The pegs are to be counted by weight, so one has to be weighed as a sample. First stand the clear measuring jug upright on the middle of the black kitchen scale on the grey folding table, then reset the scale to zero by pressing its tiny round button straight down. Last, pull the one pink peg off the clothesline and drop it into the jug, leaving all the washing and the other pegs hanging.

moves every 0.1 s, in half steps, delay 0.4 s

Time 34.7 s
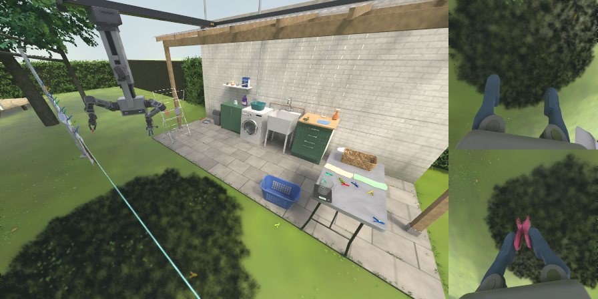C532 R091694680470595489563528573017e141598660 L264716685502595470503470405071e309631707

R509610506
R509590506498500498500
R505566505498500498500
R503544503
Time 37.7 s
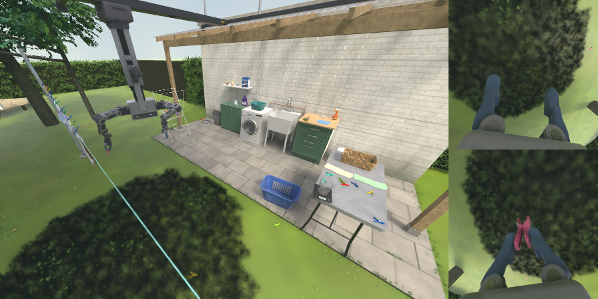C532 R159735624478596481545527585017e191631607 L324716665509595471525470408071e363631697

B564539541
B565539542
B565539542
B566539543
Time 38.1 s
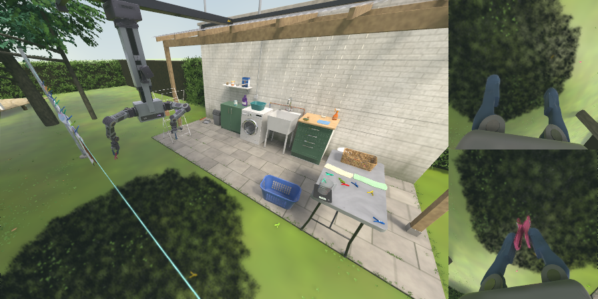C532 R196735600480596478534527590017e230631587 L355716660512595473536470412071e390631697

B566540543
B565539542
B564539541
B563538541
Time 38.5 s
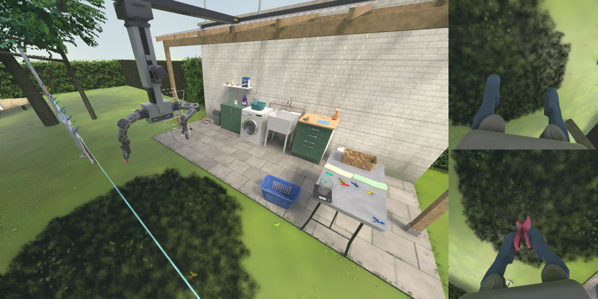C532 R239734580483596476523527593017e275631571 L390716659516595474547470417071e420631700

B562537541
B561536539
B559535538
B557534537
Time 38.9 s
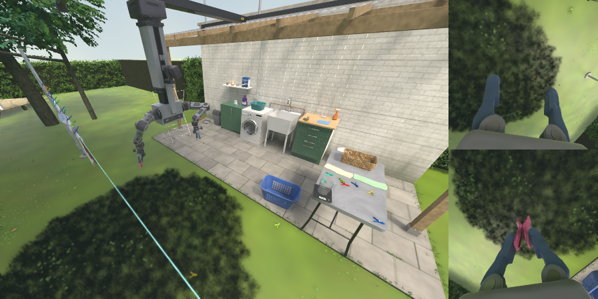C532 R285734565486596474511527596017e321631561 L424716662519595477557470423071e449631707

B555533536
B553531534
B550530532
B547528530
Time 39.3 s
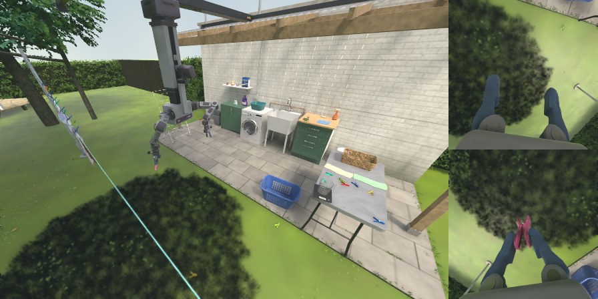C532 R329735556490596473500527596017e365631556 L456716669521595479565470430071e475631717

B544526528
B540523526
B537521524
B534519522
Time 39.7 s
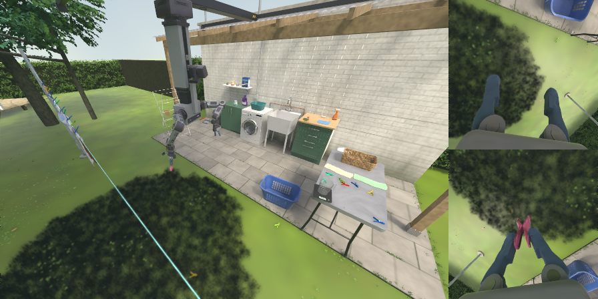C532 R368734553492596472490527596017e404631557 L482716679524595481572470438071e496631728

B530517519
B526515516
B522513514
B518510511
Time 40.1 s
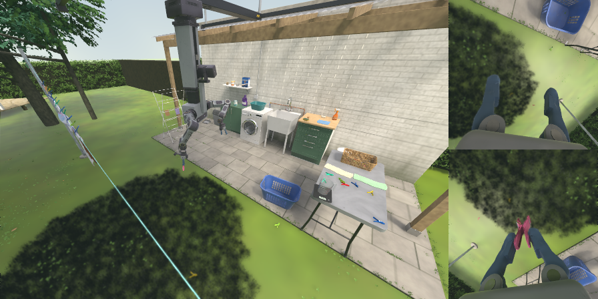C532 R398735553495596471482527595017e433631560 L502716688525595483577470443071e512631737

B513507509
B509505506
hold
B502500501
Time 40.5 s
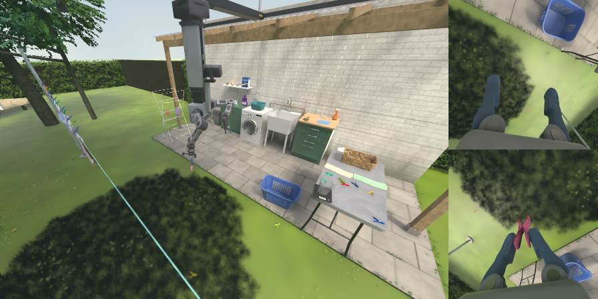C532 R417735555496596471477527593017e452631563 L514716694526595485580470447071e522631744

B504498502
B508496505
B513494508
B518492511
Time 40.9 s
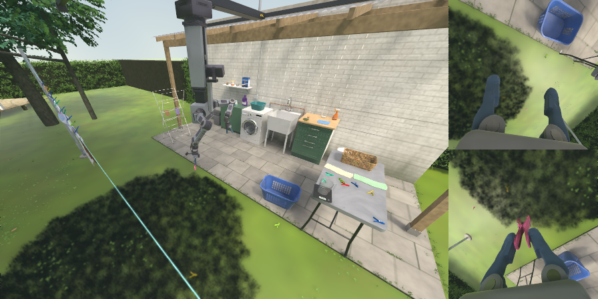C532 R425735556497596471476527593017e459631565 L519716697526595485581470449071e526631747

B522490513
B526487516
B530485519
B534484521
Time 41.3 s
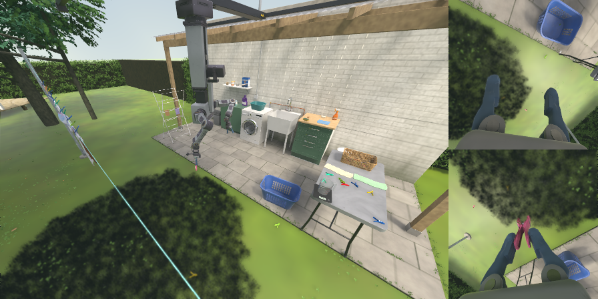C532 R428735553497596471474527593017e463631563 L521717696526595485581470450071e527631746

B538482523
B541480525
B545479527
B548477529
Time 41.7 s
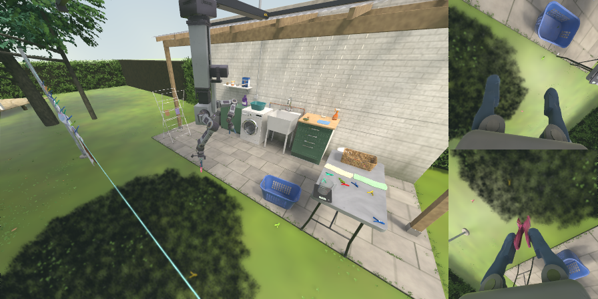C532 R446735543499596471469527591017e483631554 L530716691527595487584470455071e535631741

B551476532
B554475534
B557474535
B560472536
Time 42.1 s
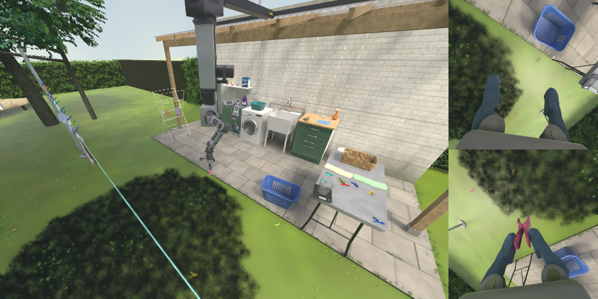C532 R468735533501596471463527589017e501631547 L542717686528595489587470460071e543631737

B562471537
B564470539
B565470540
B567469541
